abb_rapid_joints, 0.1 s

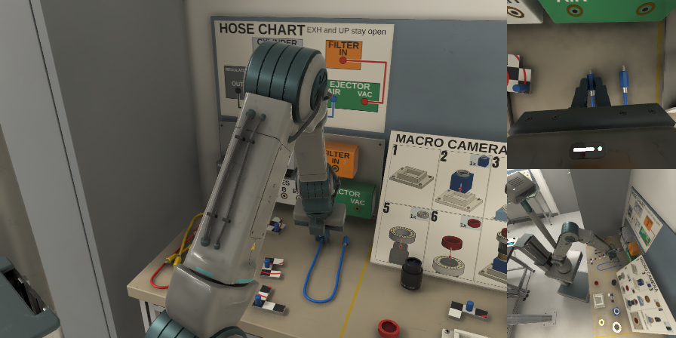R joints -5 29 15 118 -22 9 12, 570 174 865, 40 19 -90, 44 -90 0, 13. Torso joints 466. Base. Camera -175 -371 1490, 62 65 -43, 71 -70 -4
MoveAbsJ [-4.8,29.0,15.2,117.6,-22.5,8.7,11.9], vmax, fine, tool0;
g_MoveTo 12.5;
Set_torso [466.4];
Set_base [0.0,0.0,0.0];

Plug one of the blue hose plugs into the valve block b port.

MoveAbsJ [-2.0,26.6,18.6,117.0,-21.3,12.1,10.6], vmax, fine, tool0;
g_MoveTo 0.0;
Set_base [-0.1,0.0,0.0];
